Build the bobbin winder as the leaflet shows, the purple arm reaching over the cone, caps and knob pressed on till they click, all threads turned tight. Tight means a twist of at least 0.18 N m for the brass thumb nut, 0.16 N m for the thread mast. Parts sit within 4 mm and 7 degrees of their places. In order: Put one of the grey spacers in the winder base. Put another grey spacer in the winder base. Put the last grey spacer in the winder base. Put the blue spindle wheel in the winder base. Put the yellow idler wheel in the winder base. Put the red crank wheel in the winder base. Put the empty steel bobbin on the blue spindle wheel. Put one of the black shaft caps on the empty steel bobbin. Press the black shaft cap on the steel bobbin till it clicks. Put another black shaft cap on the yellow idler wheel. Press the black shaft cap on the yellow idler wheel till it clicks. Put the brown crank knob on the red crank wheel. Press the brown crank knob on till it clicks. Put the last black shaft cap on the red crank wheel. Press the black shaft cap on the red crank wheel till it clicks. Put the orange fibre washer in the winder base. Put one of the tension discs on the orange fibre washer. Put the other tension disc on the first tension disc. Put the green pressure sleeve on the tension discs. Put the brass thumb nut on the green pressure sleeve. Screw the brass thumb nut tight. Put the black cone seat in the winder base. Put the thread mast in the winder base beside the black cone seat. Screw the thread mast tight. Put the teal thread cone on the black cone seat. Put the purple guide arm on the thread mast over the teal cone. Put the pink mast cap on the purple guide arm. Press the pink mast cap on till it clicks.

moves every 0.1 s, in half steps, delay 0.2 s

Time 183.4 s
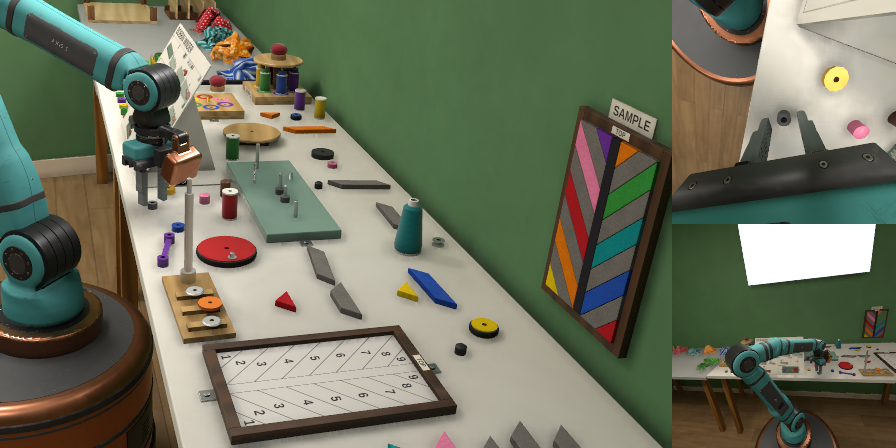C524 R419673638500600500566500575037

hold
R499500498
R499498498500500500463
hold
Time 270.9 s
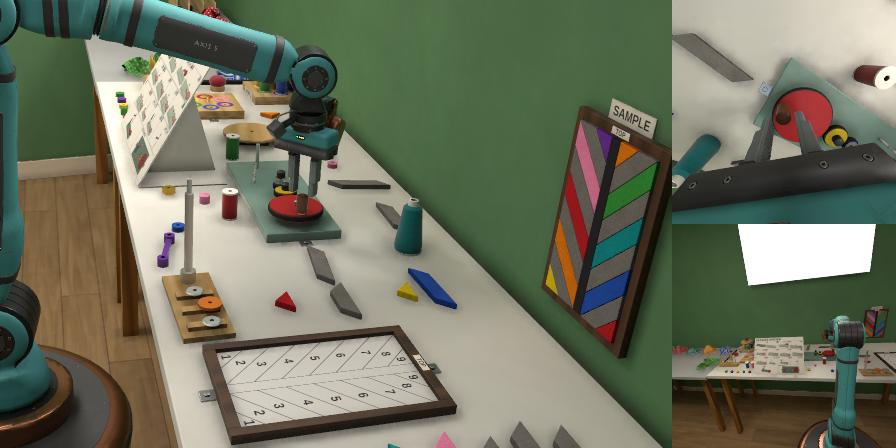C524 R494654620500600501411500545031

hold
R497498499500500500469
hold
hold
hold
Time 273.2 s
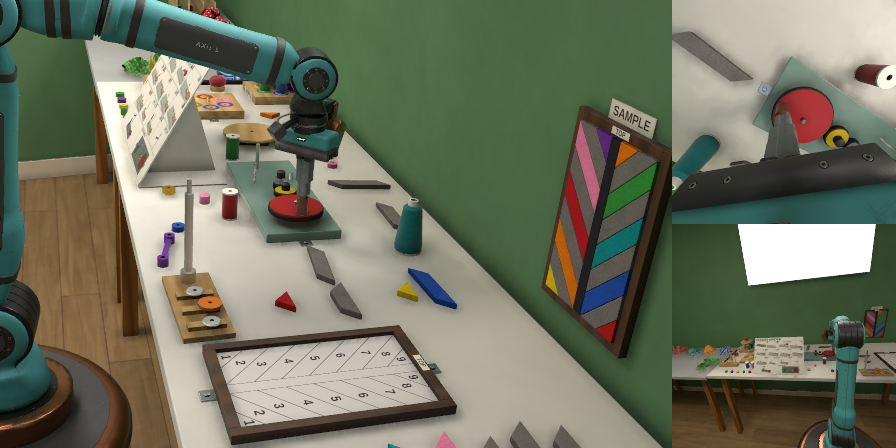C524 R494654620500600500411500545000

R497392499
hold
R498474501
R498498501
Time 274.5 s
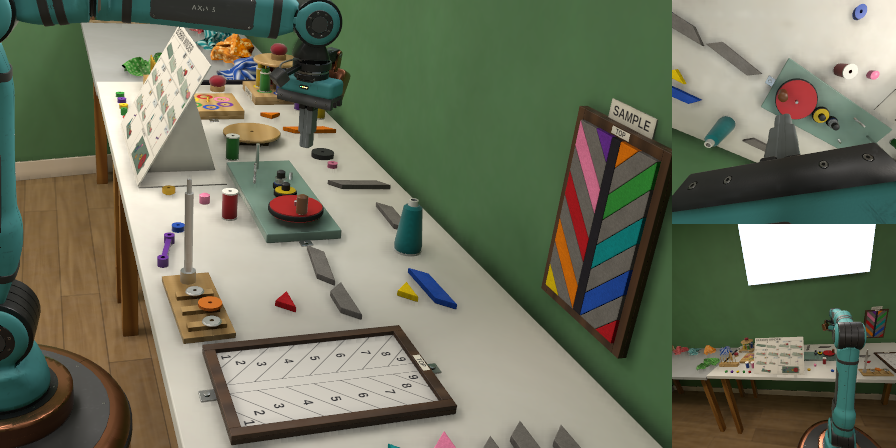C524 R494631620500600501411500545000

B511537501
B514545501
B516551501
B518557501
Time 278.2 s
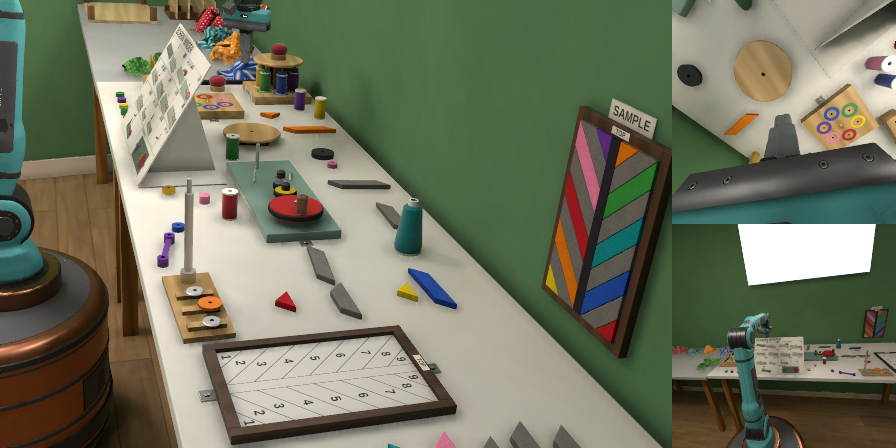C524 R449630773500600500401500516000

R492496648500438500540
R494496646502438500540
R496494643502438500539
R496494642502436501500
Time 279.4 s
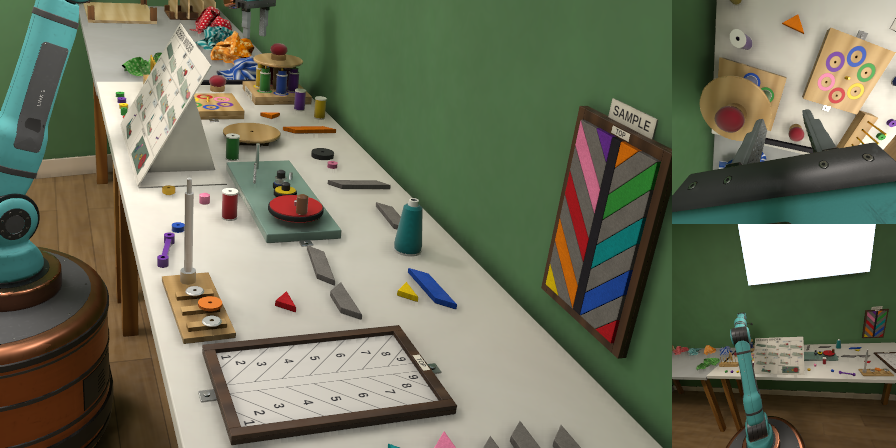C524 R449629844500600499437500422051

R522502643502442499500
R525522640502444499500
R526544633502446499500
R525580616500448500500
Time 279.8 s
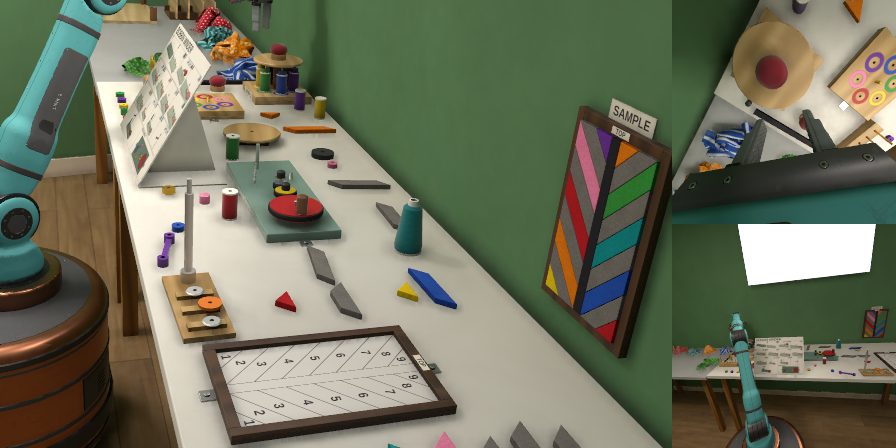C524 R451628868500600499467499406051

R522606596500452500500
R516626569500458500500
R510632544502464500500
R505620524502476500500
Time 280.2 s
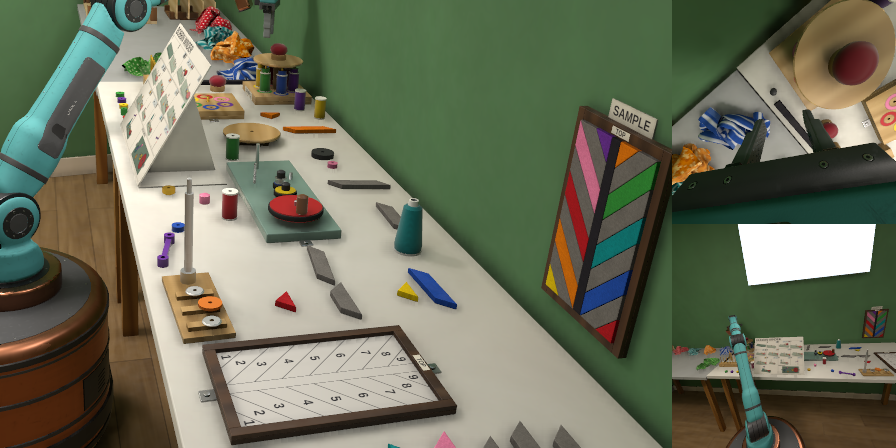C524 R455639888500600499496499400051

R501604512502486500500
R502576504
R500552500
hold
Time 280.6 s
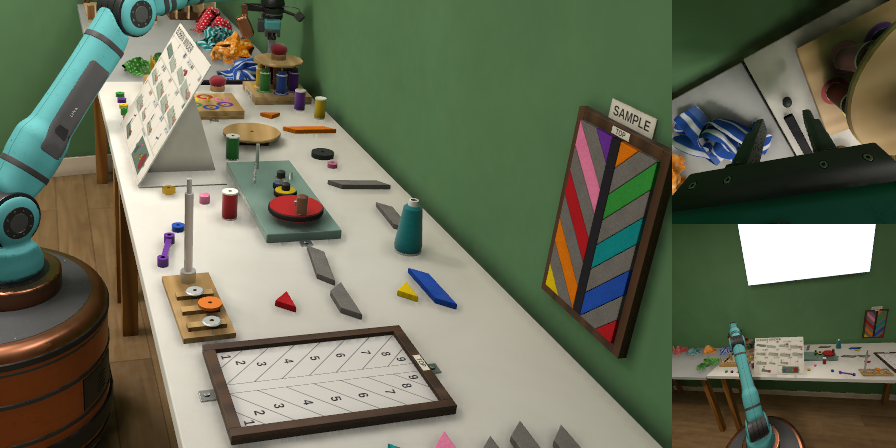C524 R457659894500600500513500401051

hold
hold
hold
hold
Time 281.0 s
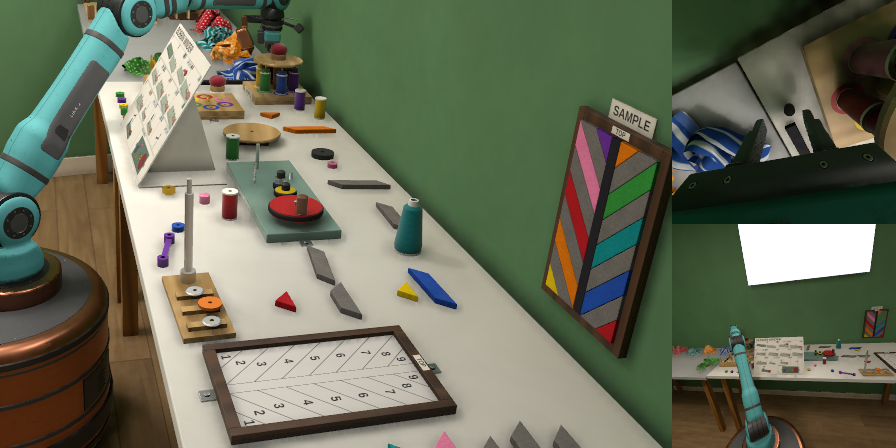C524 R457666895500600500513500401051

R501498496
hold
R501498494
hold
R501496496
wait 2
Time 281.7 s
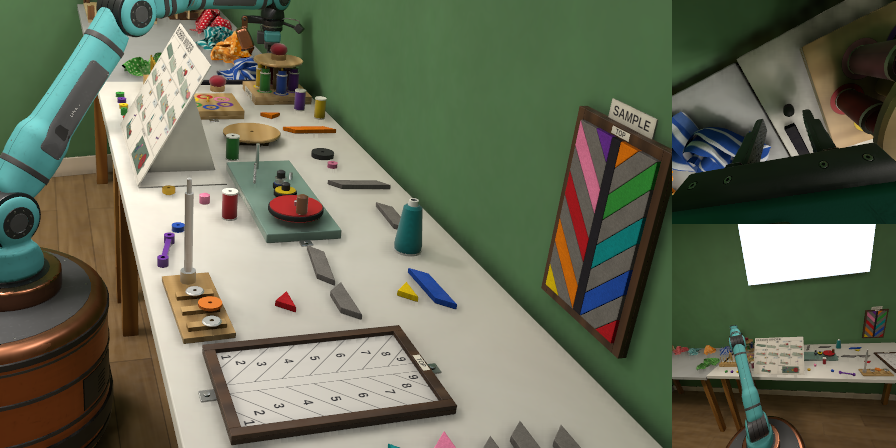C524 R457666894500600500513500401051

R500504498
R498510498
R498520498
R498528498
R498530498
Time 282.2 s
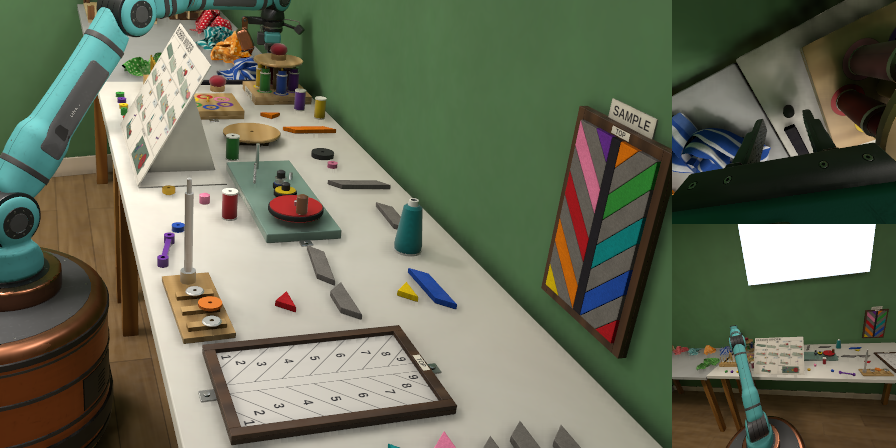C524 R457668894500600500513500401051

R498530498
R498524498
R498518498
hold
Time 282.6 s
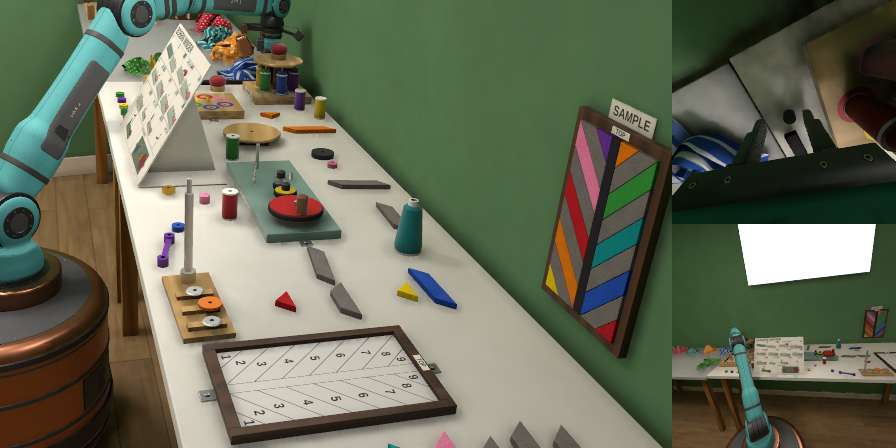C524 R457673894500600500513500401051

hold
hold
R500496498500500498460
R500496498500500498460
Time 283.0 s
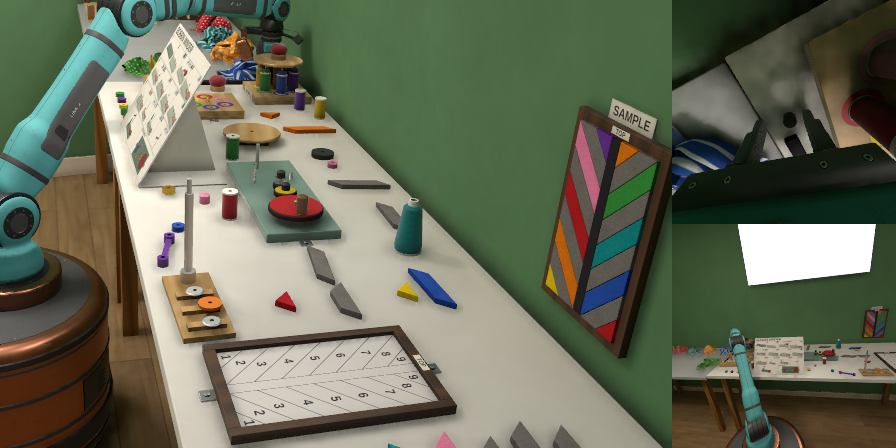C524 R457675894500600500513500401051

R500496498500500500461
hold
hold
hold
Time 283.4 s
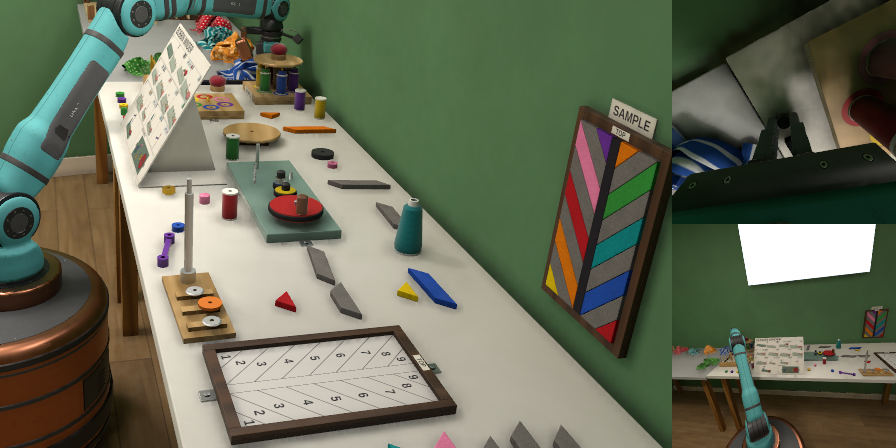C524 R457675894500600500513500401017

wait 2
R498486498
R498470498
R499440496
R495412491
R487384480
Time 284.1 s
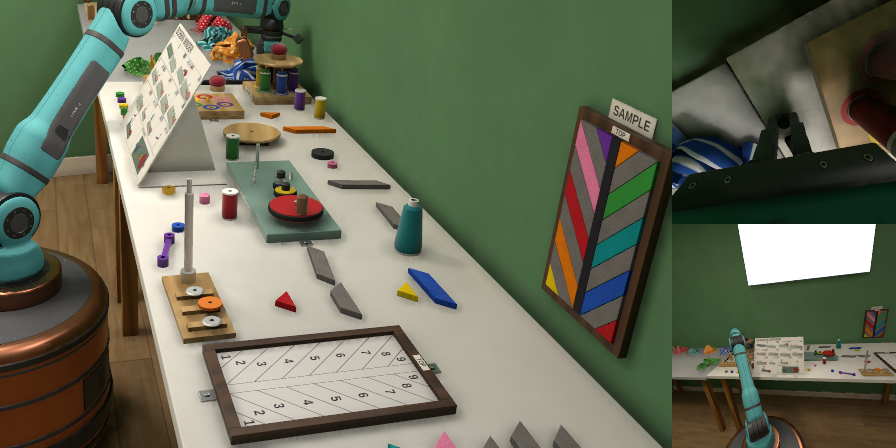C524 R457673895500600500513500401017

R474364466
R457360446
R443366428
R434388417
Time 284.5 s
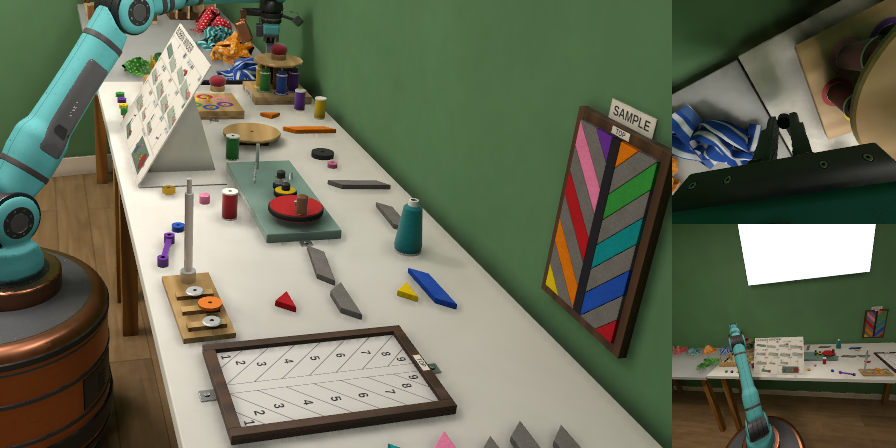C524 R455658892500600500513500401017

R433410412
R438436419
R447456430
R462480451
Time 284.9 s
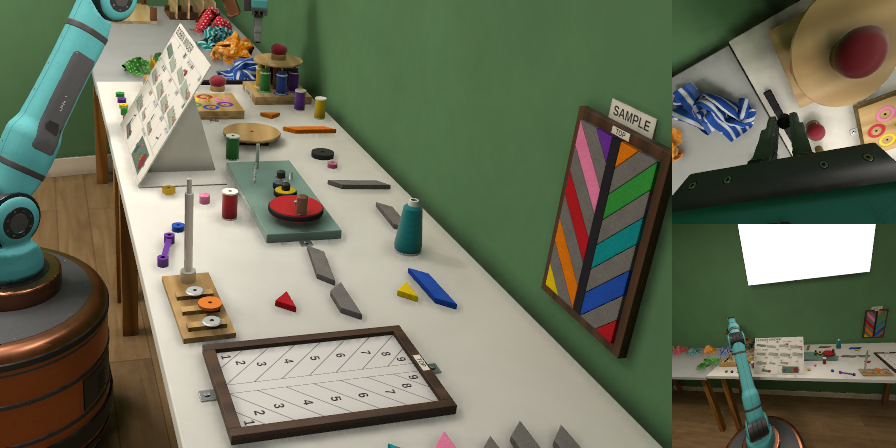C524 R446638881500600500513500401017

R478498469
hold
R497504494
hold
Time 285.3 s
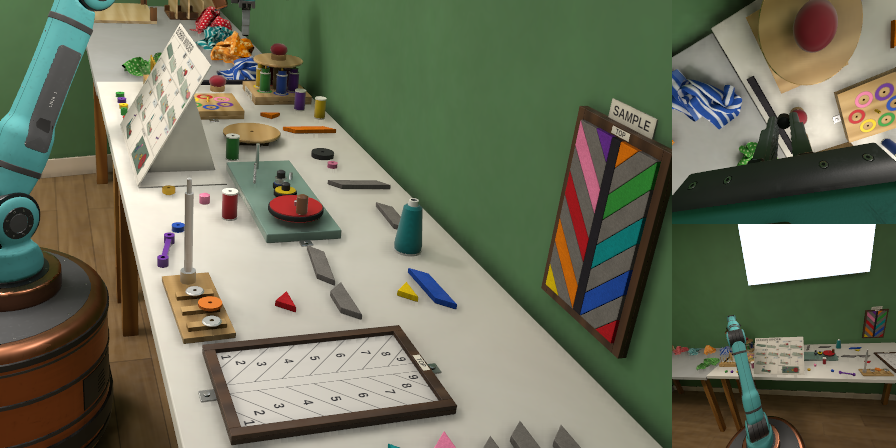C524 R439634871500600500513500401017

hold
hold
hold
B500498500
B498493500
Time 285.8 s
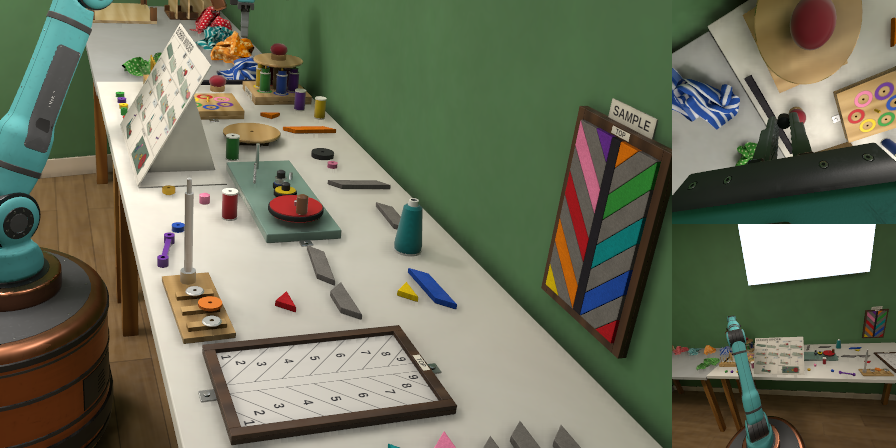C524 R438635871500600500513500401017

B497486500
B495478500
B494470500
B492462500
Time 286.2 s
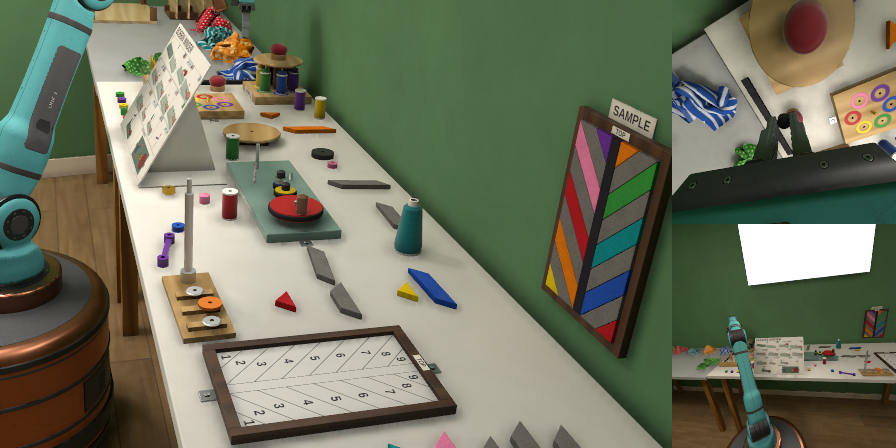C524 R440635868500600500513500401017

B490455500
B489449500
B488444500
B487439500
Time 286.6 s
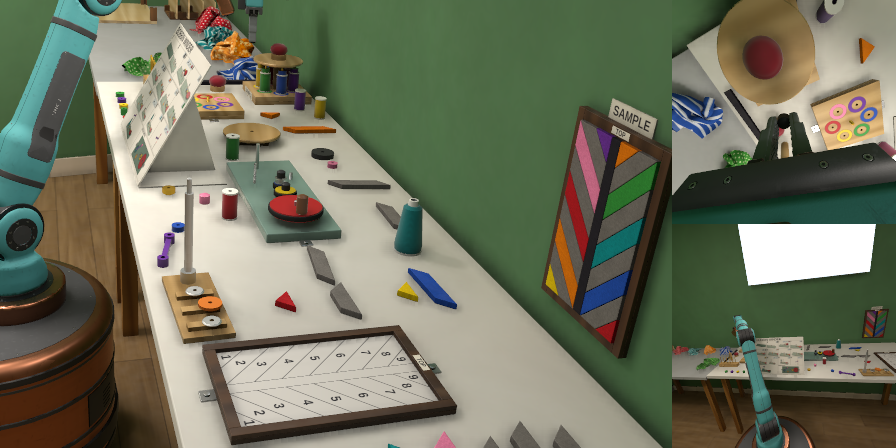C524 R447635853500600500513500401017

B486434500
B485430500
B484427500
B483425500
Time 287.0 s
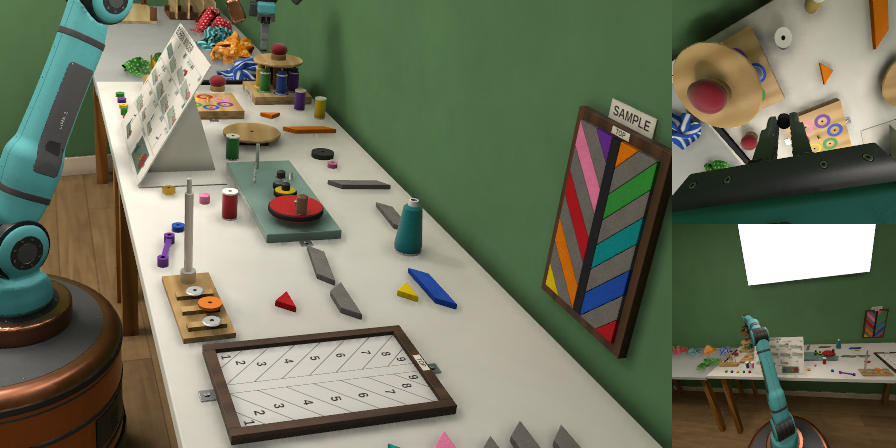C524 R458635830500600500513500401017

B483424500
B484423500
B484424500
B484425500
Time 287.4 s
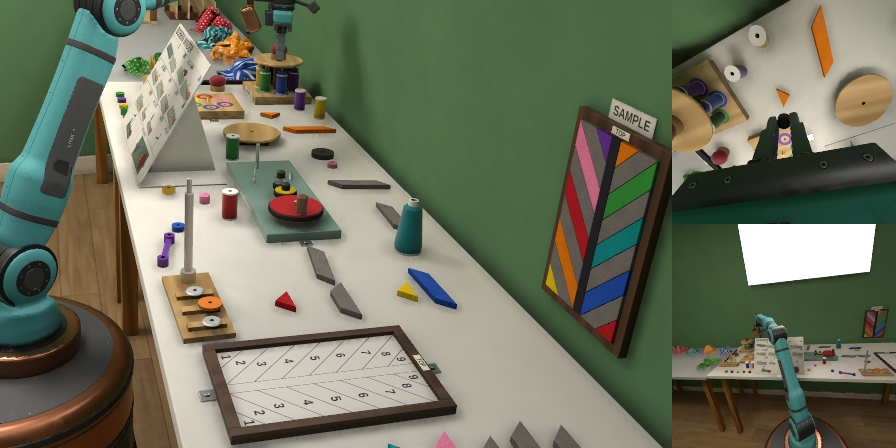C524 R471635802500600500513500401017

B484428499
B485431500
B486434500
B487438500
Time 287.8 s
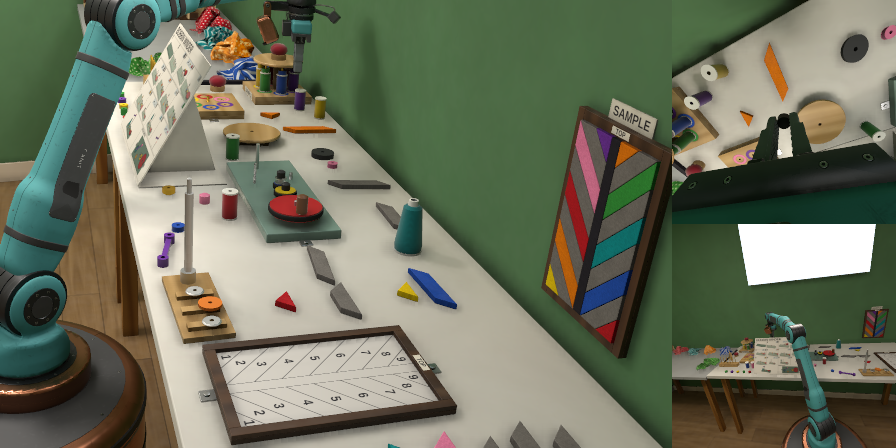C524 R484634775500600500513500401017

B488444500
B489450500
B490457500
B492463500
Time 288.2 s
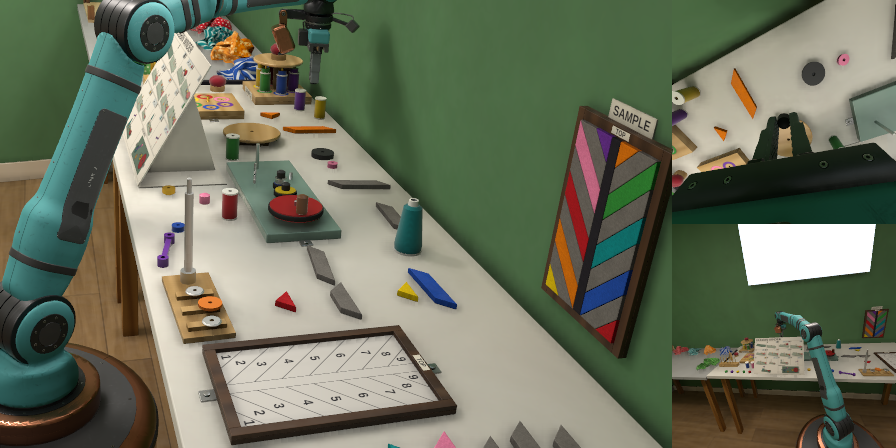C524 R495635753500600500513500401017

B494471500
B496478500
B497486500
hold
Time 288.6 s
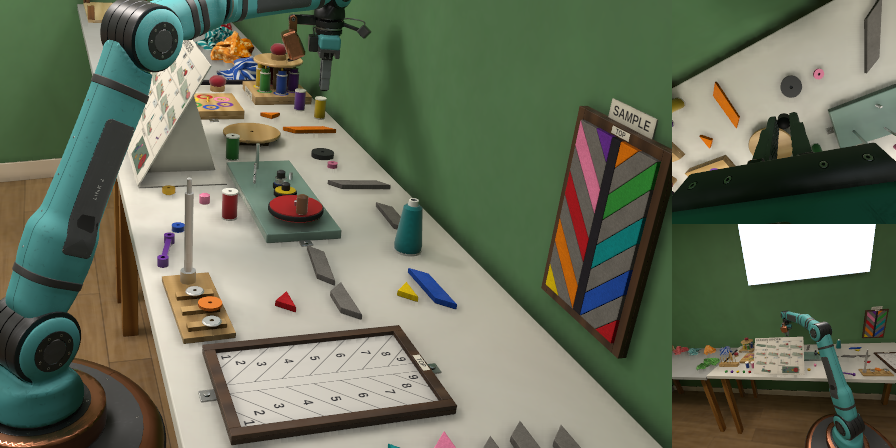C524 R501635740500600500513500401017

hold
hold
hold
hold
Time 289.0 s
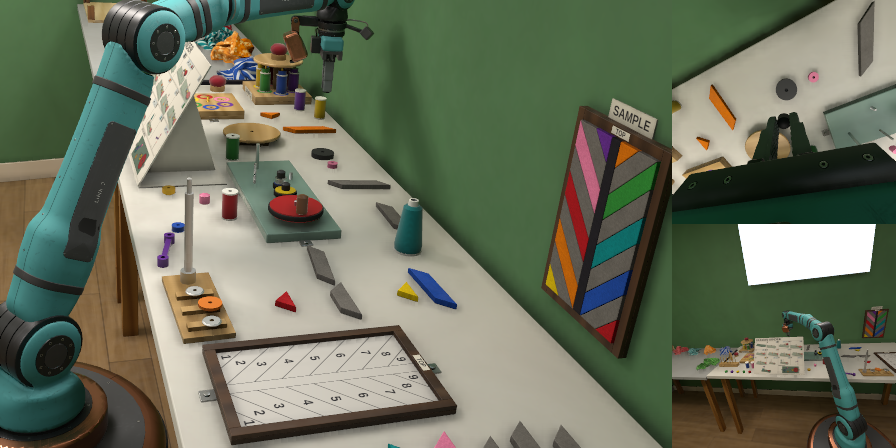C524 R502635738500600500513500401017

R498498484500502500500
R496502467500504500500
R494508437500510500500
R490512406500514500500
R488518374500522500500
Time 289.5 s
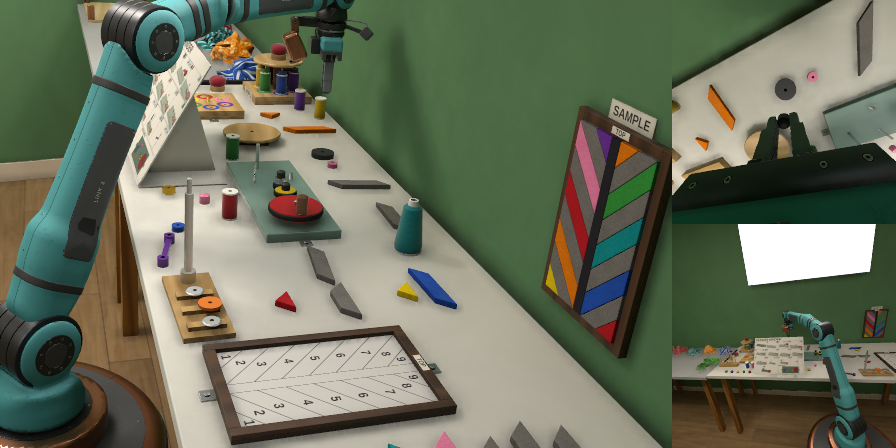C524 R502635736500600500512500401017

R485520352500530500500
R484522341500536500500
R485524340500540500500
R485524340500542500500
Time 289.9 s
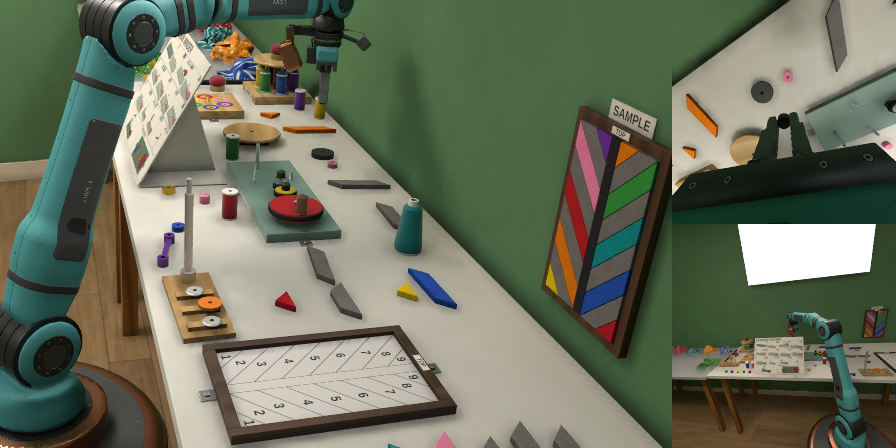C524 R500638719500600500502500400017

R484524343500544500500
R484524341500544500500
R484524342498544500500
R484524340498544501500
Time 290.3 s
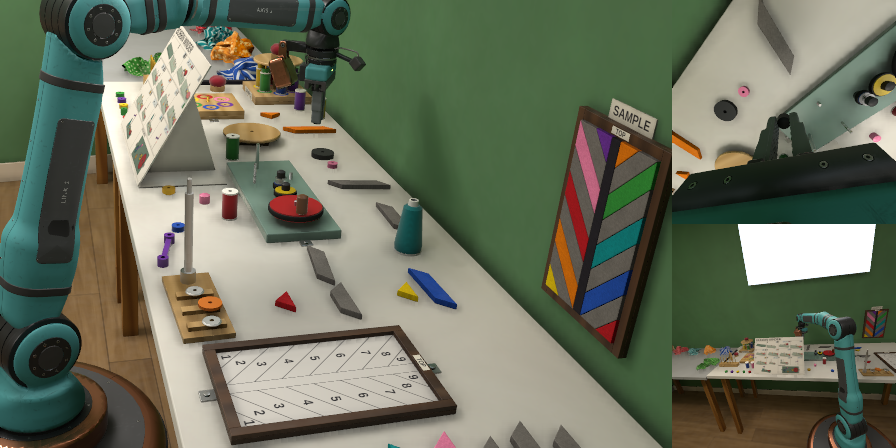C524 R497642694500600501479501402017

R483524343498544501500
R483526340500542500500
R483526341499538498500
R483530346499534498500
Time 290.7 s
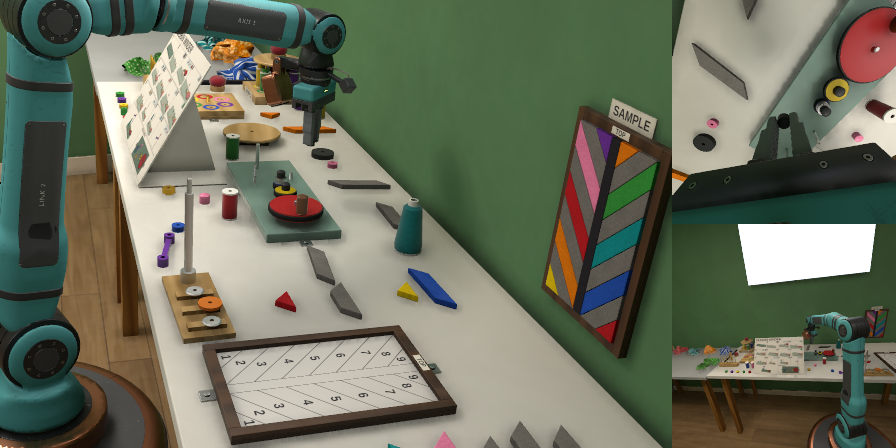C524 R495646668500600501455500410017

R485532355497528499500
R486534377498522501500
R490534399
R493530433
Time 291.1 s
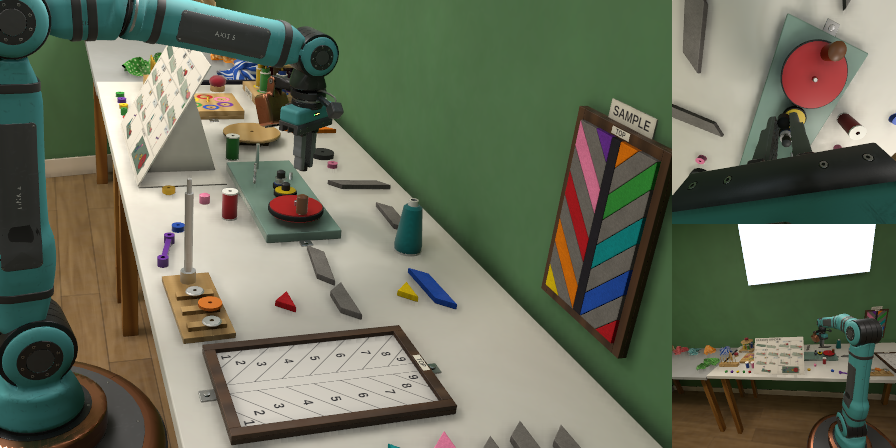C524 R493652643500600501438501421017

R496526459499502498500
R497516481
hold
hold
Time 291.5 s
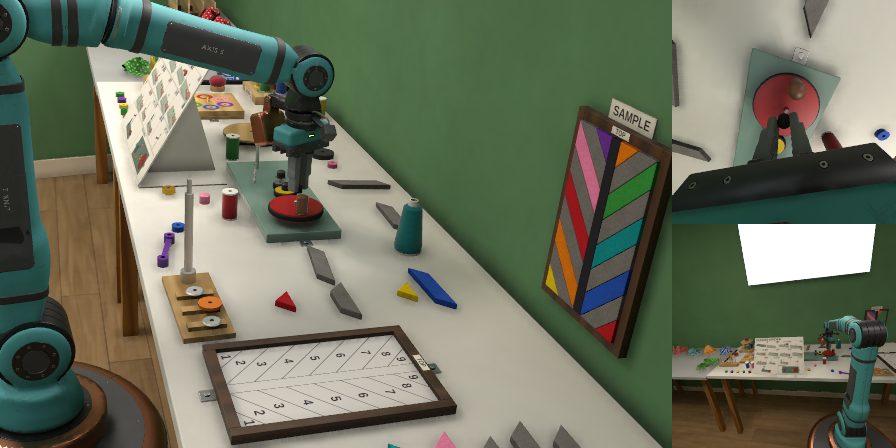C524 R491657630500600501434500425017

hold
hold
hold
R497498500
R497498503
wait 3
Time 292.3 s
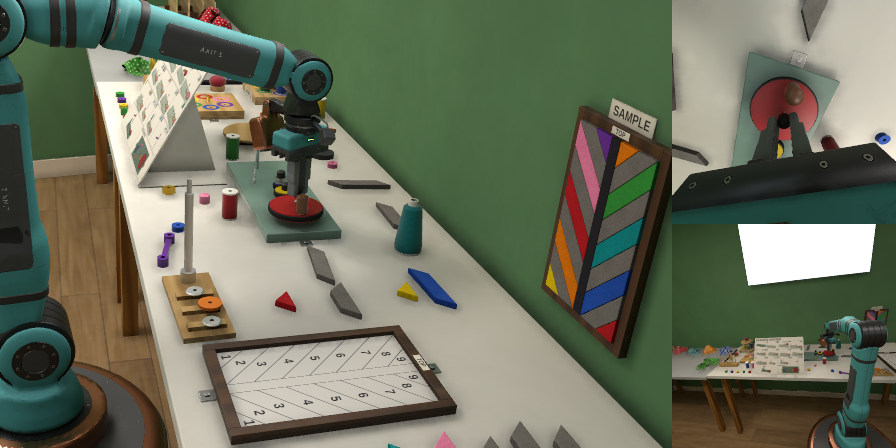C524 R491658629500600500434500425017

R499498499
hold
R499500498
R497504500
R497508500498500501500
R497514500
R499516499
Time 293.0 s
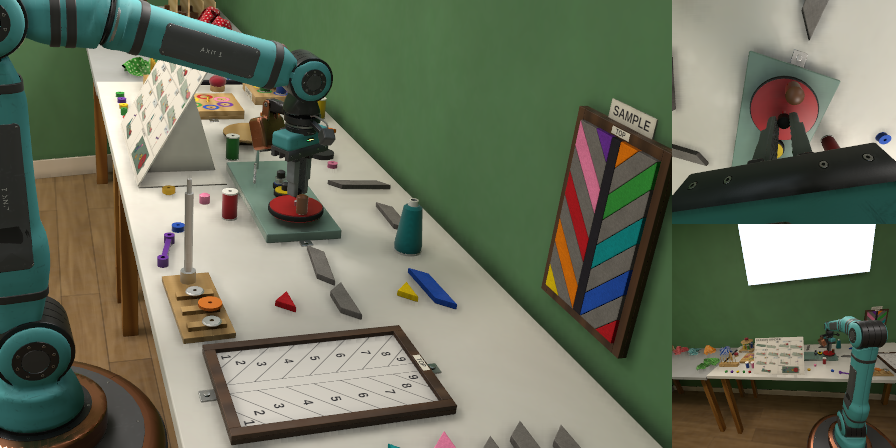C524 R491659629500600500434500425017

R499516498
R499514498
R497512500
R497508500
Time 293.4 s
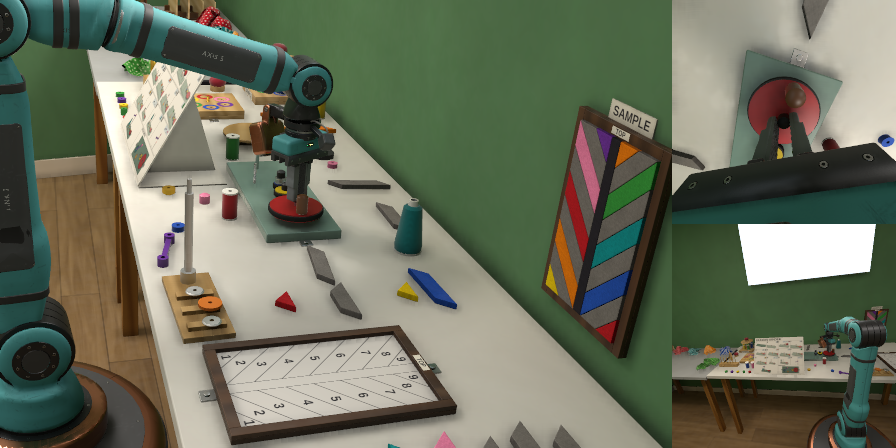C524 R491661629499600500434499425017

R497504500
hold
R499502499
hold
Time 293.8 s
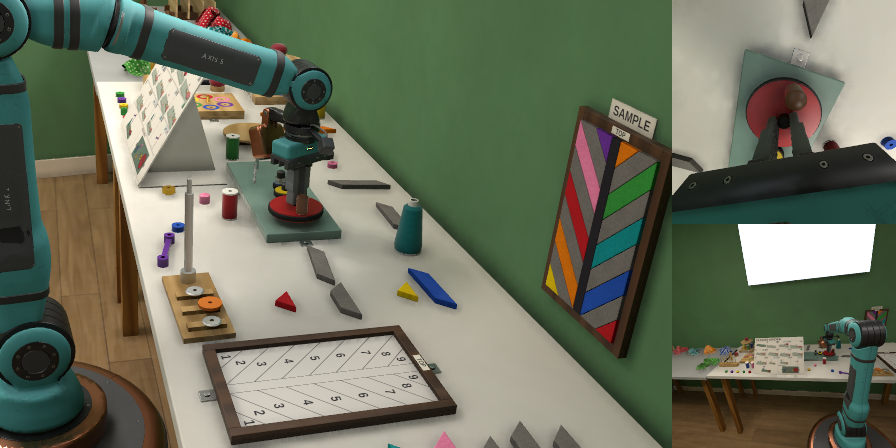C524 R491663629500600500434500425017

hold
R499502498500500500510
R499502498500500500509
hold
R497498500
R497494500
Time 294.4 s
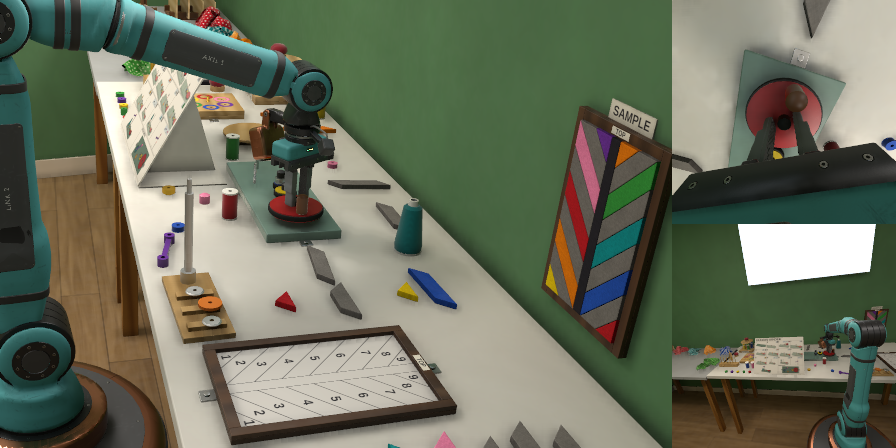C524 R491663629500600500434500425026

R497486500
R497476500
R497472500
R500474500
hold
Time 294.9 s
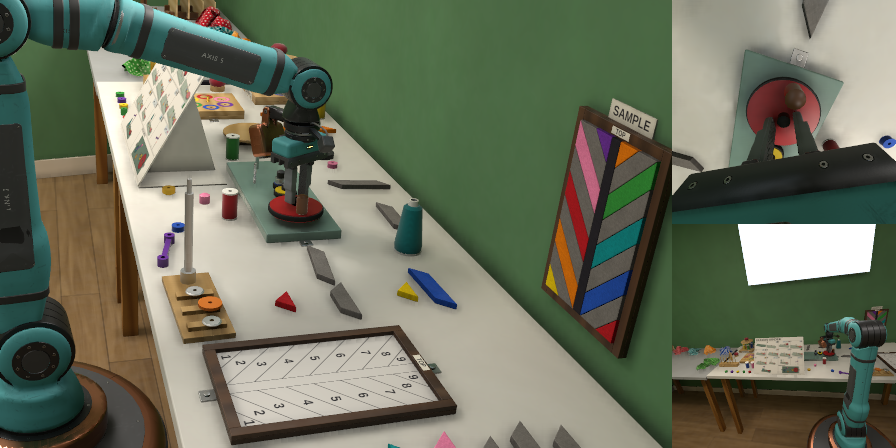C524 R491661629500600500434499425026

hold
hold
R497498500500500500474
hold
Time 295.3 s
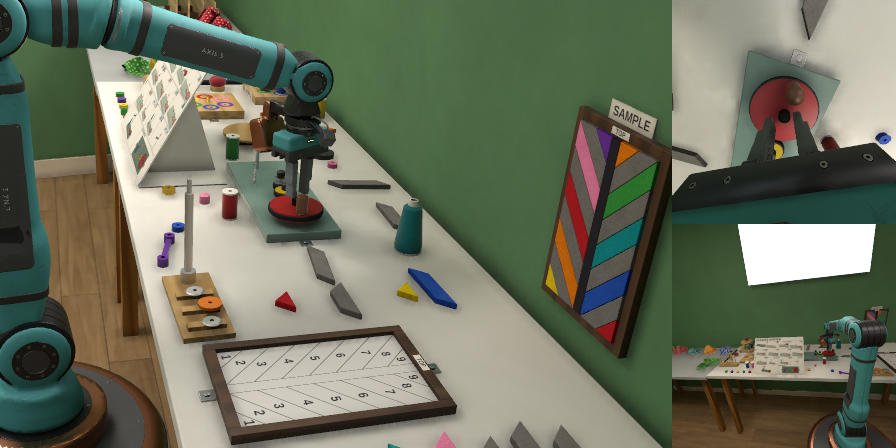C524 R491659629500600500434500425026

hold
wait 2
R499504498
R499510498
R499518498
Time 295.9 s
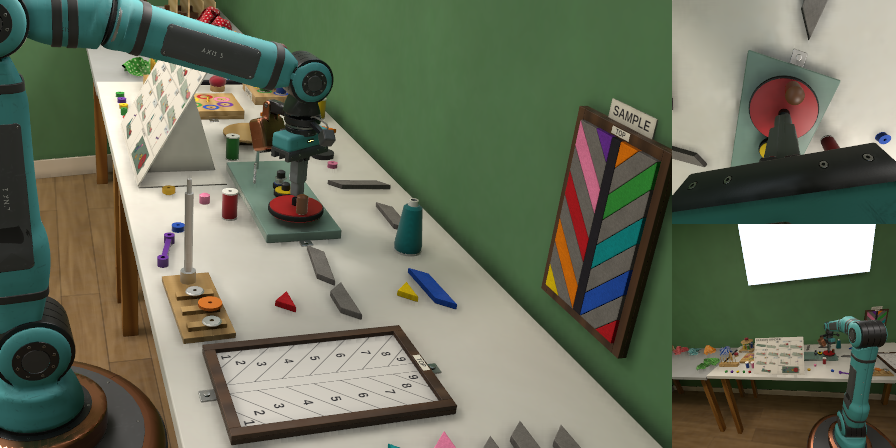C524 R491659629499600500434499425000

R497522500
R497526500
R497534500
R499538498
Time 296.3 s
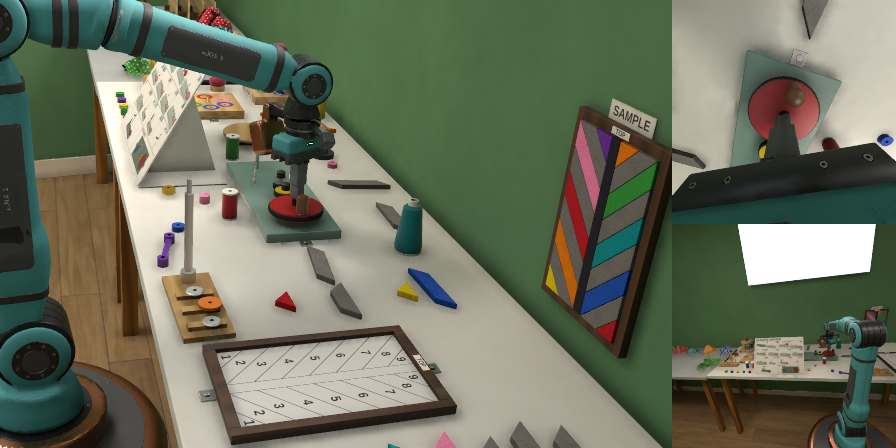C524 R491660629500600500434500425000

R499542499
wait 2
R497544500
hold
R500500500500500500510
R500500500500500500505
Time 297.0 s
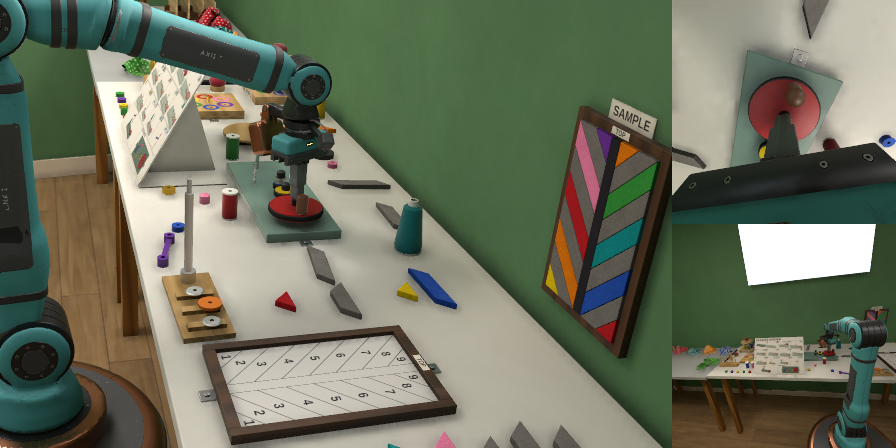C524 R491661629501600500434501425000

hold
hold
hold
R499498499
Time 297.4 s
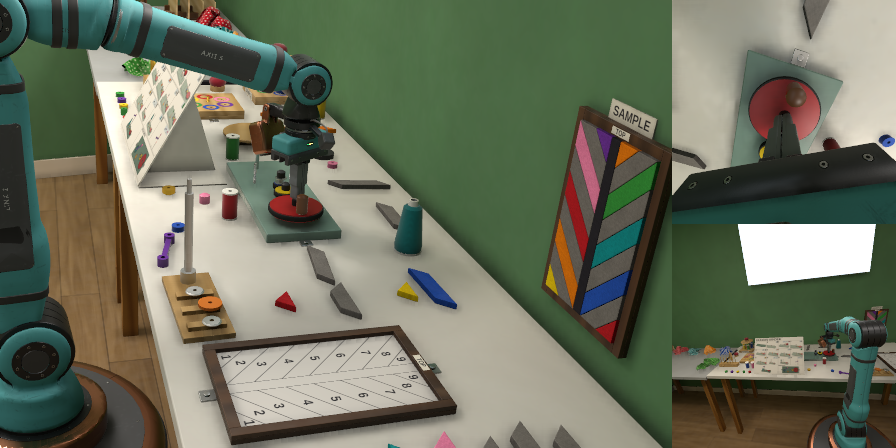C524 R491661629500600500434500425000

R499488499500502500500
R499474496500506500500
R497454487500522500500
R490442474500538500500
R483440453500558500500
R478448436500572500500
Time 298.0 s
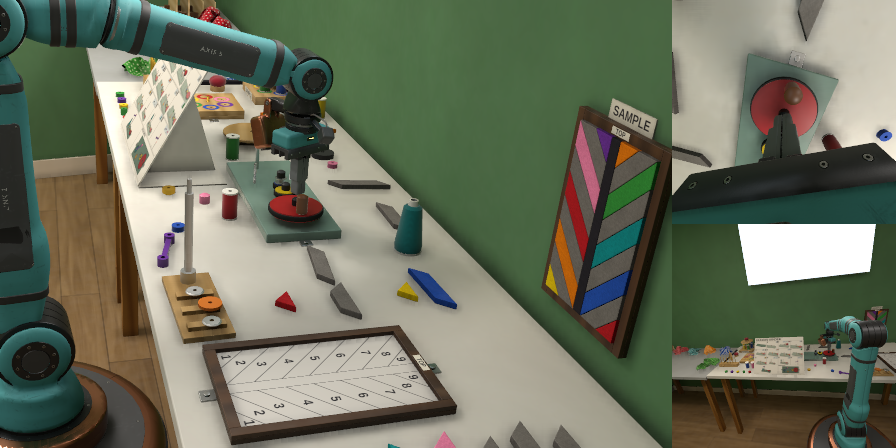C524 R491656628500600500429500429000

R474460423500582500500
R472474418500588500500
R472484420500590500500
R471490423500592500500
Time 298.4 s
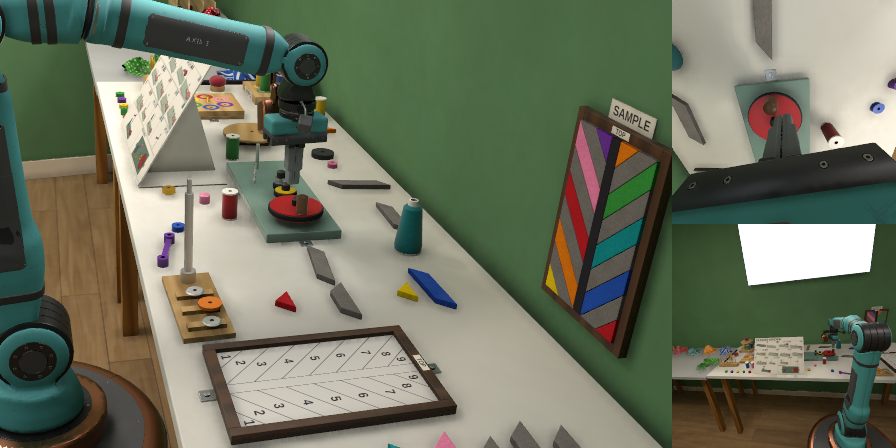C524 R488649618500600500408500462000

R472496425500592500500
R473498426498592500540
R476500427498592500540
R476500429498592500540
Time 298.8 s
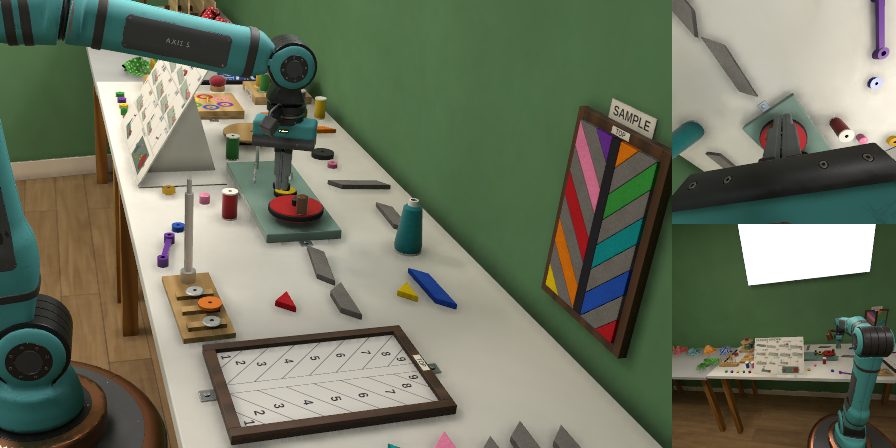C524 R484647606500600501401500513000

R477502430500594500528
R476504432500594500500
R476504432500594500500
R476504433499594498500
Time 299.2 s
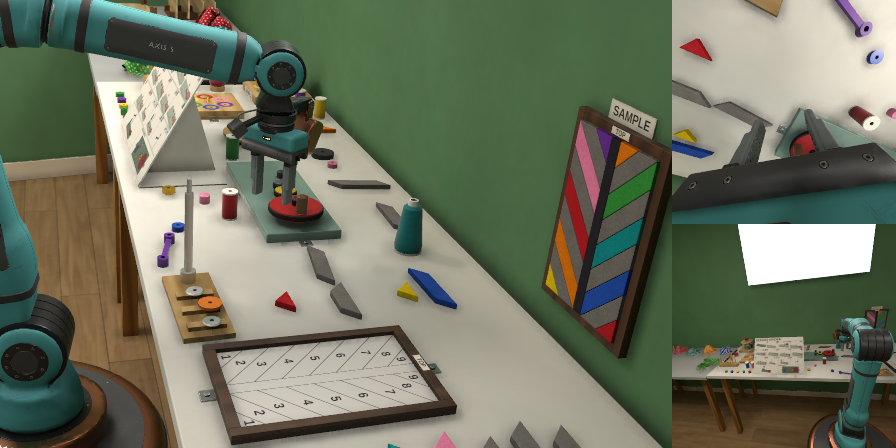C524 R480648594500600500420499561055

R477504432497594500500
R478504432498594499500
R477502433500594500500
R476504433500594500500
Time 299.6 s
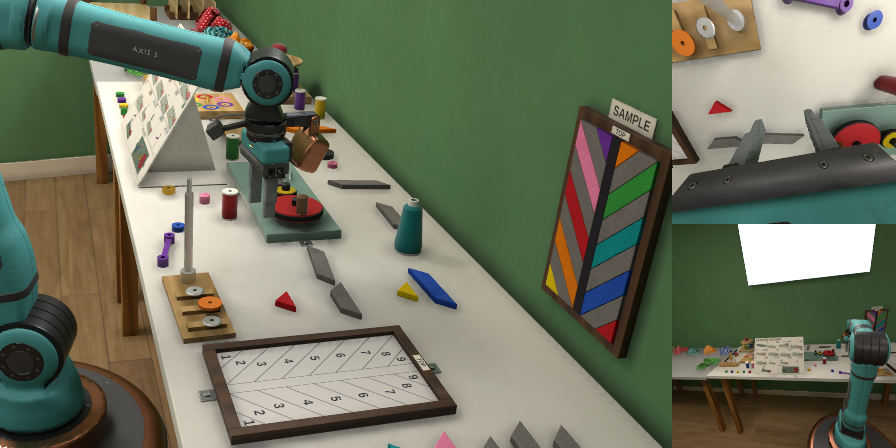C524 R477649583500600500462500593055

R476504432500594500500
R476504431498594502500
R476504428498594500500
R476504425498592500500
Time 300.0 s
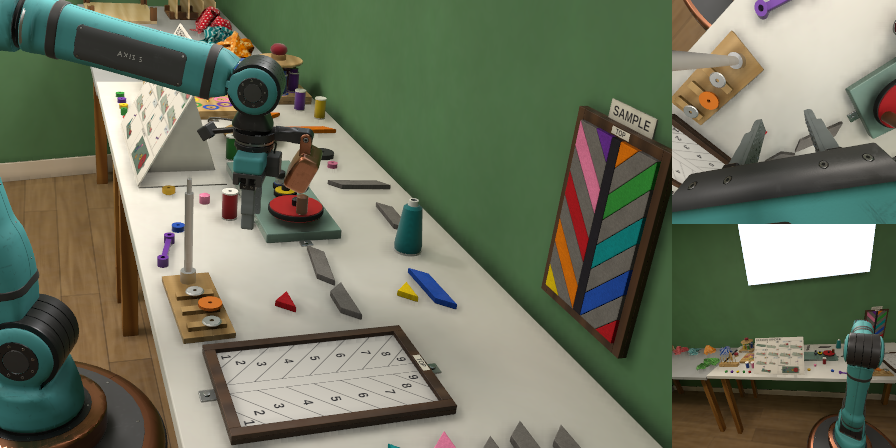C524 R473650573500600501514499599055

R475506424498592501500
R473508422500590500500
R473514419500590500500
R472518415500586500500
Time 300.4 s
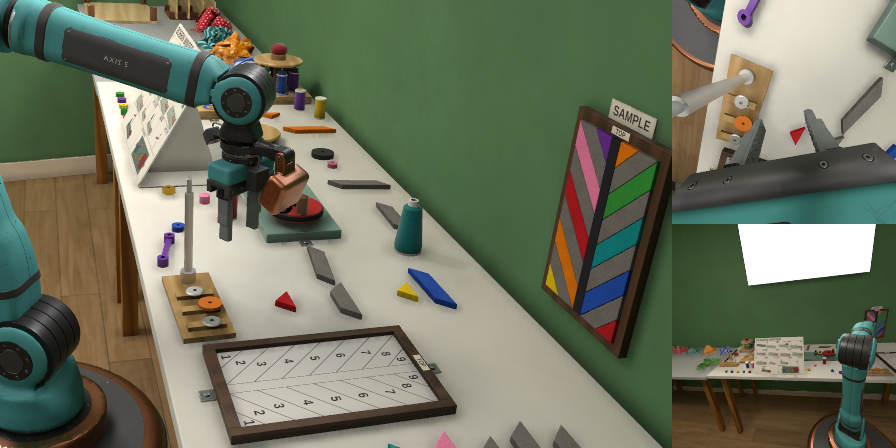C524 R470651561500600501562499578055

R471524414499580502500
R473530417497572501500
R475540429497556501500
R479546443497538501500
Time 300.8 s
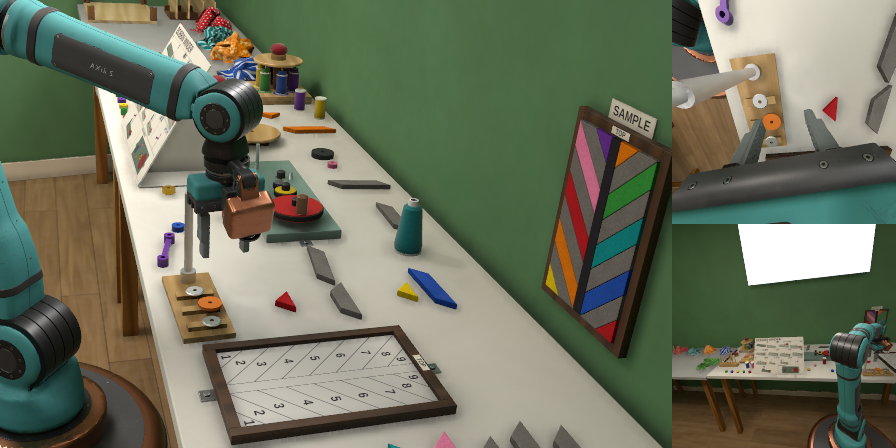C524 R465654547500600501591499541055

R486544463499520502500
R493534478
R496522491
R497510495498500500500
